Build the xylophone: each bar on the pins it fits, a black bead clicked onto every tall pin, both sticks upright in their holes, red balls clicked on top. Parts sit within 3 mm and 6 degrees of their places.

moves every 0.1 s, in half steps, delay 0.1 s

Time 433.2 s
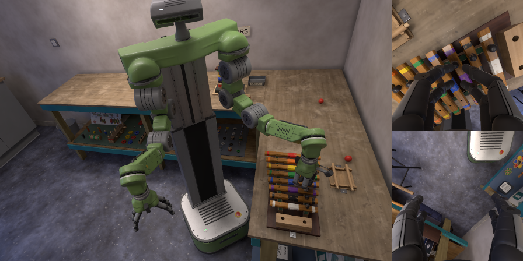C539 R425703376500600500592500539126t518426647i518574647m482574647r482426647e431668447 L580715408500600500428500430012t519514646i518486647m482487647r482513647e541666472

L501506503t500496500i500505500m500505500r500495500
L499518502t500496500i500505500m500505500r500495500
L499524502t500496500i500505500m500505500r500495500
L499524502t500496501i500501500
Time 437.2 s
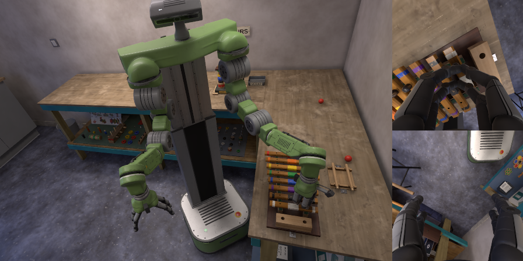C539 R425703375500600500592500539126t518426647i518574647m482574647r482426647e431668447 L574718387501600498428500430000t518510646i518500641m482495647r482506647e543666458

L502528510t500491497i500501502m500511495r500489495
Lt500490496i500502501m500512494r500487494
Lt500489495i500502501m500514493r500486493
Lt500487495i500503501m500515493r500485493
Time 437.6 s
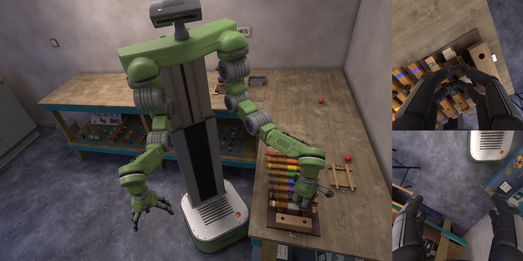C539 R425703376500600500592500539126t518426647i518574647m482574647r482426647e431668447 L574719387501600498428500431000t518511647i518502640m482495647r482506647e543666458

Lt500486494i500504500m500516492r500484492
Lt500485494i500505499m500517491r500482491
L502528513t500488495i500501501m500513494r500487494
L503534511t500494498i500494505m500505498r500495498
L502536513i500493505
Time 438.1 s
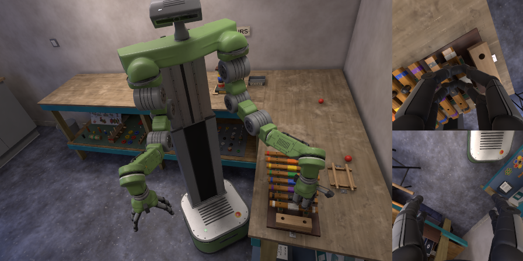C539 R425703375500600500592500539126t518426647i518574647m482574647r482426647e431668447 L574719387502600498428500431000t518512647i518503640m482495647r482506647e543666458

Lt500494498m500505498r500495498
Lm500505497
Lr500495497
Li500491506m500505497
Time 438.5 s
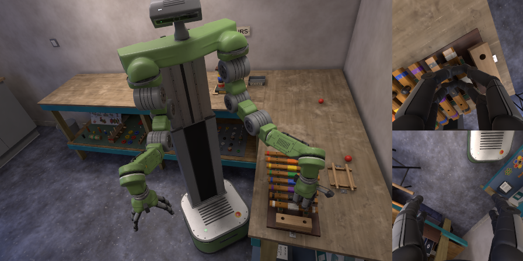C539 R425703376500600500592500540126t518426647i518574647m482574647r482426647e432668447 L574719387502600497428499430000t518514648i518504638m482494647r482506647e543667458

L500536509r500496498
L500540509m500504498r500496498
L499542511
hold
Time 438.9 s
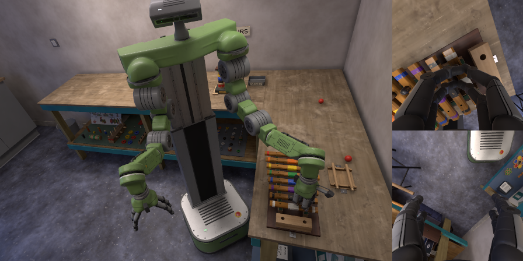C539 R425703376500600500592500540126t518426647i518574647m482574647r482426647e432668447 L574720387502600497428499430000t518514648i518504637m482494646r482506646e543667458

hold
hold
L500506509t500487494i500498506m500512494r500488494
L498478508t500474486i500513497m500530481r500471481
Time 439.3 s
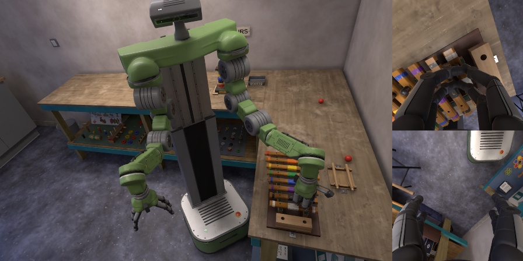C539 R425703376500600500592500539126t518426647i518574647m482574647r482426647e432668447 L574720387502600497428499430000t518514648i518505636m482494646r482506646e543667459

L501470507t500470484i500518491m500534477r500466477
L502472505t500471483i500522486m500534476r500466476
L499484506t500471483i500523485m500535476r500465476
Lt500471482i500525483m500536474r500464474
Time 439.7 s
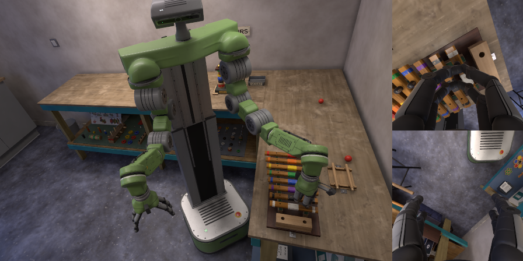C539 R425703375500600500592500539126t518426647i518574647m482574647r482426647e432668447 L574715388500600500428500430000t518511647i518502640m482495645r482505645e543664458

Lt500470481m500537473r500463473
Lt500469480i500527481m500538472r500462472
Lt500468480m500539471r500461471
Lt500471482i500525483m500536474r500464474
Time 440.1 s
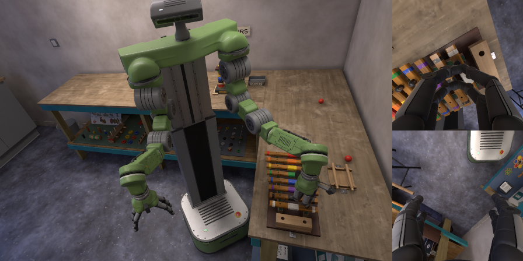C539 R425703375500600500592500539126t518426647i518574647m482574647r482426647e431668447 L574715388500600500428500430000t518511647i518502640m482495645r482504645e543664458

Lt500477487i500517490m500528482r500472482
L498500504t500484492i500509496m500519489r500481489
Lt500491495i500500501m500510495r500491495
Lt500496498i500492504m500502499r500499499
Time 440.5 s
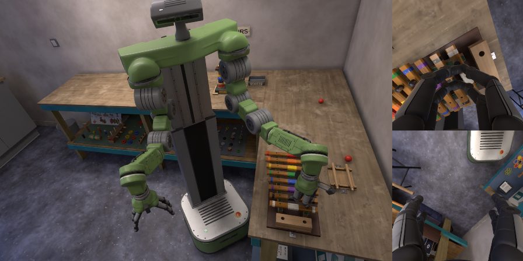C539 R425703375500600500592500539126t518426647i518574647m482574647r482426647e431668447 L574715388500600500428500430000t518511647i518502640m482495645r482505645e543664458

Lt500497498m500502499
Lm500502499r500498499
L510494507500498500500t500501500i500492504m500496501r500504501
L524484515500494500500t500499501i500496503m500498501r500502501
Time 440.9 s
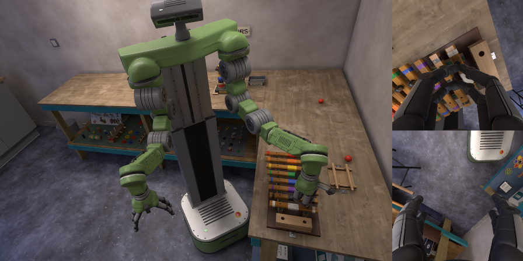C539 R425703375500600500592500539126t518426647i518574647m482574647r482426647e432668447 L574715388500600500428500430000t518509646i518495644m482494646r482507646e543664458

L528482520500480500500t500508501i500489502m500487501r500512501
L523490517500456500500t500511500i500487500m500485500r500514500
L518496512500438500500i500490500m500488500r500511500
L517498511500434500500m500495500
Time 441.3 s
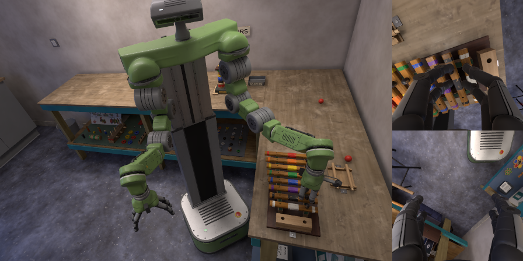C539 R425703375500600500592500539126t518426647i518574647m482574647r482426647e431668447 L580712391500600500446500416020t518518647i518483646m482481647r482519646e545663459

L517498511500434500500t500501500r500501500
L518498512500432500500m500501500
L520498513500432500500t500499500r500499500
L522500514500434500500
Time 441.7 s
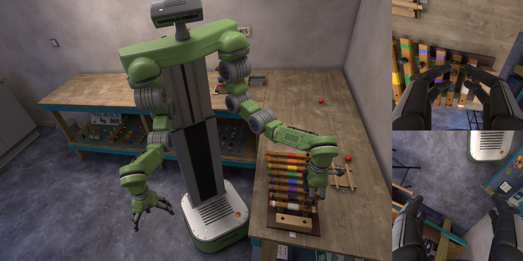C539 R425703375500600500592500539126t518426647i518574647m482574647r482426647e432668447 L584712393500600500494500400025t518521647i518480646m482479647r482521647e547665459

L524498515501434498500
L526498516500434500500m500501500
L526500516500434500500i500501500r500499500
L527500517500432500500
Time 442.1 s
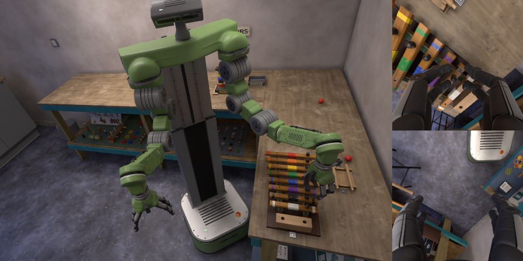C539 R425703375500600500592500539126t518426647i518574647m482574647r482426647e431668447 L589712396500600500542500409024t518520647i518480646m482480647r482520646e549668460

L526500516500432500500
L527500517500434500500
L526500519502434501500
L526498519500434500500
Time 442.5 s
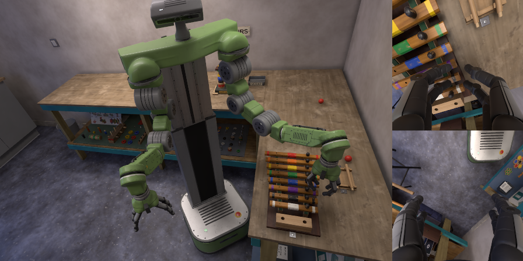C539 R425703375500600500592500539126t518426647i518574647m482574647r482426647e431668447 L595712399500600500580500441023t518520647i518481646m482480647r482520646e552670460

L526500516500434500500
L526500516501434498500
L527498517500432500500
L525500518500434500500
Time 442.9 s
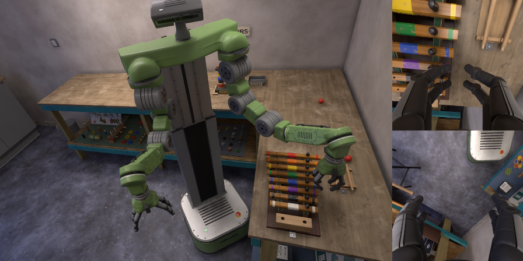C539 R425703375500600500592500539126t518426647i518574647m482574647r482426647e431668447 L601712402500600500599500486023t518520647i518481646m482480647r482520646e555671461

L527500517500434500500
L526498516500434500500
L527498517500434500500
L527500517500434500500
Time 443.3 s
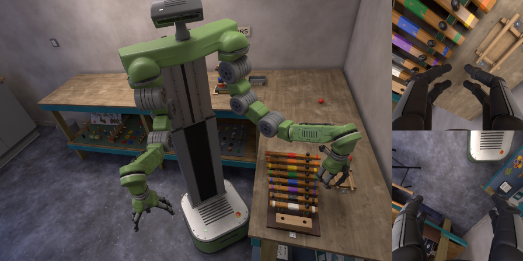C539 R425703375500600500592500539126t518426647i518574647m482574647r482426647e431668447 L607712406500600500594500535023t518520647i518481646m482480647r482520646e558673461

L525500518500432500500
L525498518500432500500
L526498516500434500500
L527500517500434500500
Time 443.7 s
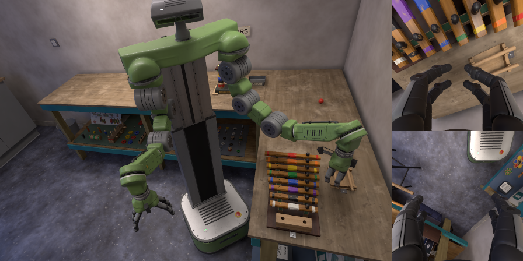C539 R425703375500600500592500539126t518426647i518574647m482574647r482426647e431668447 L612712409500600500565501576023t518520647i518481646m482480647r482520646e561674462

L527500517500434500500
L525498518500434500500
L525498518501434498500
L526498516501432498500
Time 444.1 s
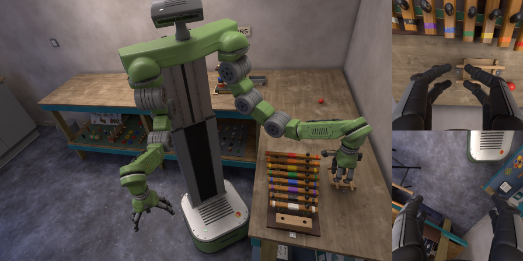C539 R425703375500600500592500539126t518426647i518574647m482574647r482426647e431668447 L618713412500600500521500598023t518520647i518481646m482480647r482520646e565675462

L526500516500432500500
L526498516500434500500
L525498518500434500500
L526498519500434500500
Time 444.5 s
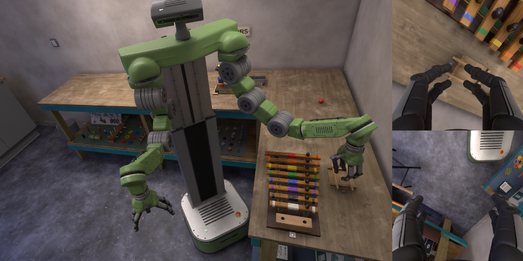C539 R425703375500600500592500539126t518426647i518574647m482574647r482426647e431668447 L624713415500600500471500596023t518520647i518481646m482480647r482520646e568675462

L525500518500434500500
L526498516500432500500
L526498516500432500500
L526498516501434498500
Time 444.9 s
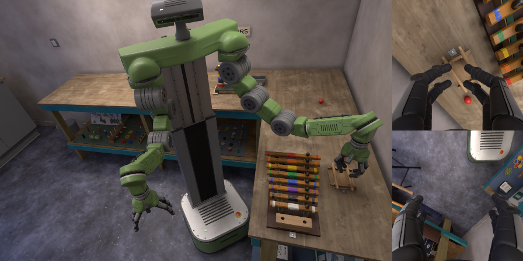C539 R425703375500600500592500539126t518426647i518574647m482574647r482426647e431668447 L630713418499600500429500570023t518520647i518481646m482480647r482520646e572675463

L523498517501440498500
L518498514498448499500
L513498509498462499500
L507498508500476500500
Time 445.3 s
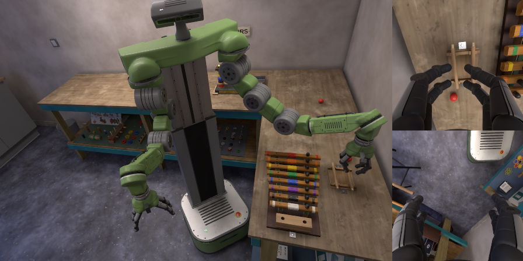C539 R425703375500600500592500539126t518426647i518574647m482574647r482426647e431668447 L635713421500600500406500535023t518520647i518481646m482480647r482520646e575674464

L503498504501488498500
L499498502
L497498501500500500500
hold
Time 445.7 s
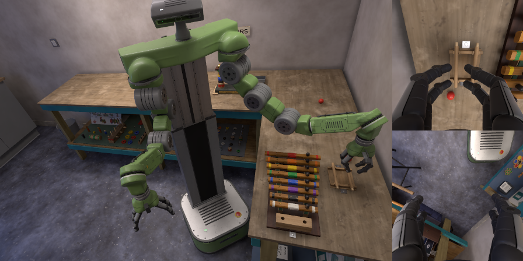C539 R425703375500600500592500539126t518426647i518574647m482574647r482426647e431668447 L636713422500600500404500527023t518520647i518481646m482480647r482520646e576673464

hold
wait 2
L496496503
L495496502
hold
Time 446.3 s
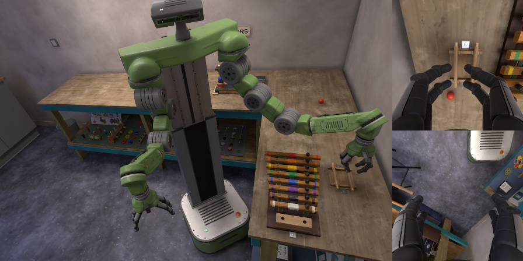C539 R425703375500600500592500539126t518426647i518574647m482574647r482426647e431668447 L636713422500600500404500527023t518520647i518481646m482480647r482520646e576673464

hold
hold
R499504502e501502498 L499502502e500502500
R499518502e501516498 L499516502e500516500
R497534501e501532498 L499532502e500530500
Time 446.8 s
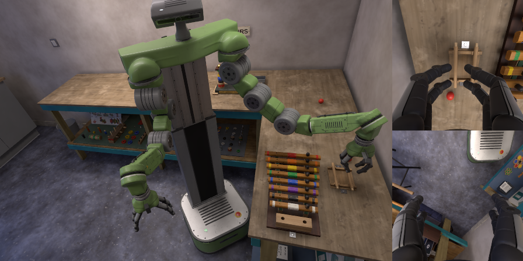C539 R425704375500600500592500539126t518426647i518574647m482574647r482426647e432668447 L636714422500600500404500527023t518520647i518481646m482480647r482520646e576674464

R497542501e501542498 L497542501e500538500
R497542501e501542498 L497540501e500538500
R499532502e501534498 L497530501e500536500
R499514502e499518497 L499512502e501522498
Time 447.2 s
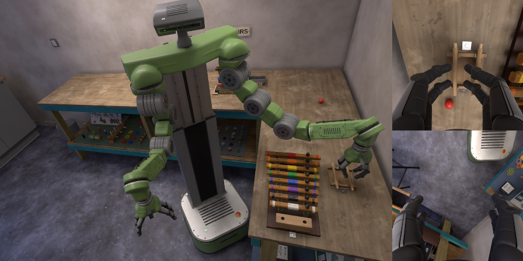C539 R425713375500600500592500539126t518426647i518574647m482574647r482426647e432676447 L636723422500600500404500527023t518520647i518481646m482480647r482520646e576681464

hold
hold
hold
hold
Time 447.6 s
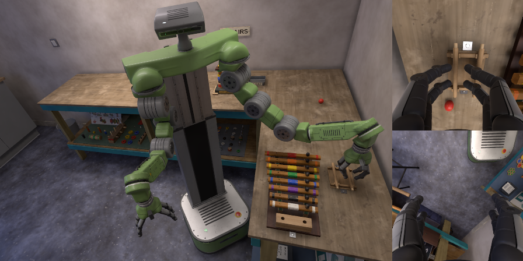C539 R425714375500600500592500539126t518426647i518574647m482574647r482426647e432679447 L636724422500600500404500527023t518520647i518481646m482480647r482520646e576684464

L503516504
L506534506t500497500i500502500m500503500r500498500
L503538506t500495500i500504500m500505500r500495500
L501532503t500495500i500504500m500505500
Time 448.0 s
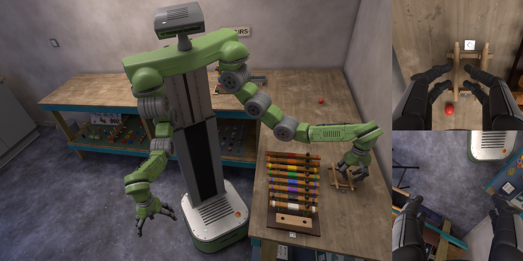C539 R425714375500600500592500539126t518426647i518574647m482574647r482426647e432679447 L637729422500600500404500527021t518518647i518482646m482481647r482519646e576684465

L499518502t500495500i500505500m500505500r500495500
Lt500495500i500505500m500505500r500495500
Lt500495500i500505500m500505500r500495500
Lt500499500i500501500m500501500r500495500
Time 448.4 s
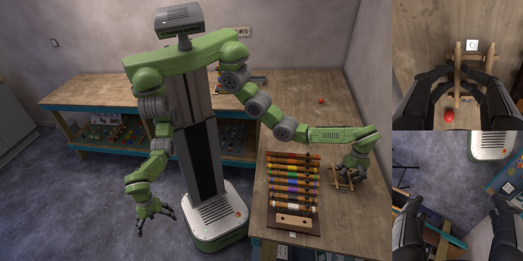C539 R425714375500600500592500539126t518426647i518574647m482574647r482426647e432679447 L637732422500600500404500527010t518512647i518487647m482487647r482513647e575686465

Lt500498499i500502499m500503499r500498499
Lt500494498i500508497m500509497r500493497
L497494501t500490496i500514494m500515494r500488495
L494470499t500489495i500516493m500517492r500486493
L491446495501504498500
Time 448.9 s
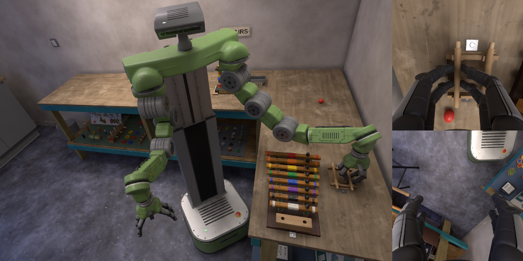C539 R425714375500600500592500539126t518426647i518574647m482574647r482426647e432679447 L637732422500600500404500527007t518511647i518488646m482488647r482511646e575686465

L487446491507524495500
L482460486516548491500m500515494r500486494
L481470485520560488500m500514494
L479472484522564489500
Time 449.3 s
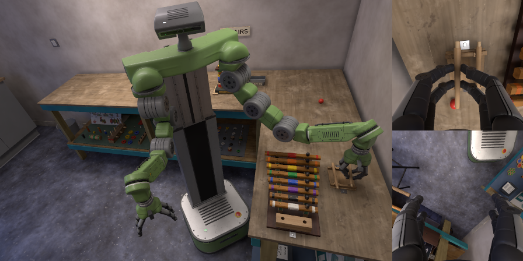C539 R425714376500600500592500539126t518426647i518574647m482574647r482426647e432679447 L635722420504600505410502544006t519510646i518488646m482489646r482511646e574683462

L479472484524564490500
L478472482525564491500
L476474481527564492500
L476474481527564492500
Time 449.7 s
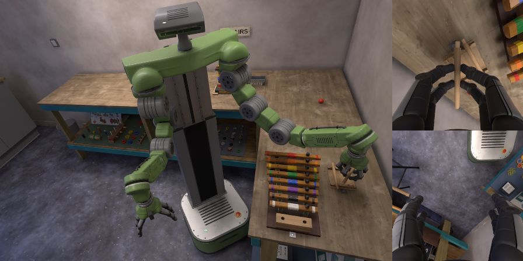C539 R425714375500600500592500539126t518426647i518574647m482574647r482426647e432679447 L631716417518597517440497580006t519510646i518488646m482489646r482511646e569682457

L478476482529562493500
L478476482531562494500
L476478481532562495500
L475480480532560495500
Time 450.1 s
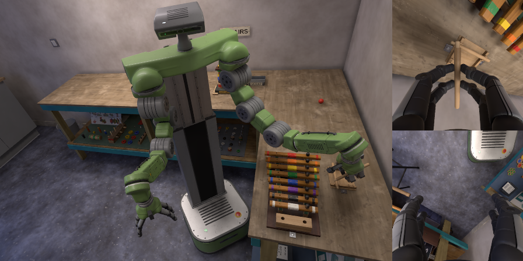C539 R425714375500600500592500539126t518426647i518574647m482574647r482426647e432679447 L627711413533591525482480596006t519510646i518488646m482489646r482511646e562682453

L476482478533558493500
L476482478535558494500
L474484477537558495500
L474484477540556494500
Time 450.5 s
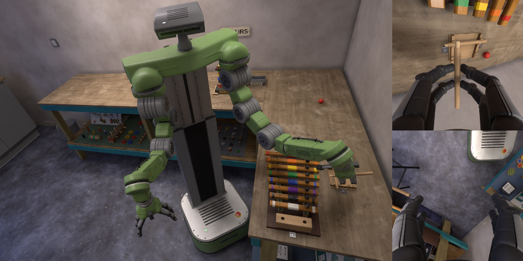C539 R425714375500600500592500539126t518426647i518574647m482574647r482426647e432679447 L623707408549582528523456587006t519510646i518488646m482489646r482511646e554683451

L473486474540556494500
L472488476540554494500
L470488475542554493500
L468490474545552492500
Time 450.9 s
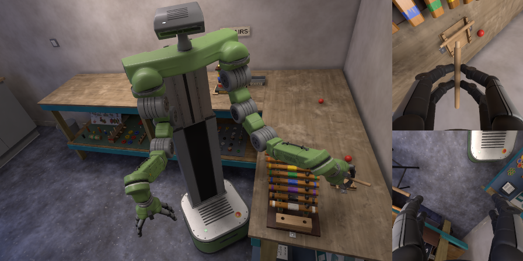C539 R425714375500600500592500539126t518426647i518574647m482574647r482426647e432679447 L617704402564571527551433555006t519510646i518488646m482489646r482511646e547685451

L467492473546550490500
L466492471546550490500
L463494471547548489500
L460494472548546487500
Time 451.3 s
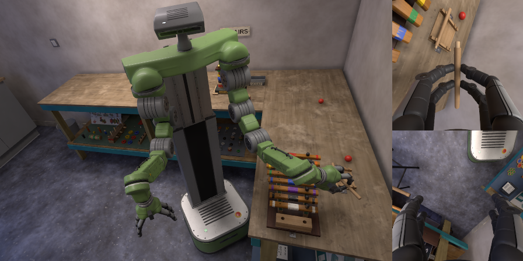C539 R425714375500600500592500539126t518426647i518574647m482574647r482426647e432679447 L611702396578558522558419507006t519510646i518488646m482489646r482511646e539688452

L459496471549544485500
L457496470551544484500
L454498471551542484500
L452500472552540483500
